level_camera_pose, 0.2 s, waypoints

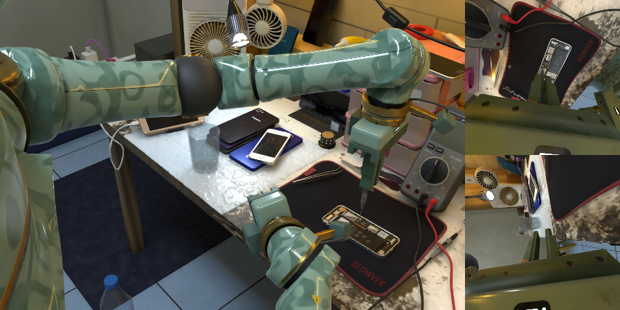R 41 510 581, -21 34 92, 29 92 -28, 13. L 223 474 607, 0 100 0, -64 0 -77, 8. Camera 568, 0 57 82, 100 0 0
R510627395479534592529592472013 L556618402500600500436500423008

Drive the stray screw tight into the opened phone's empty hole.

L556618402500600500477500403000
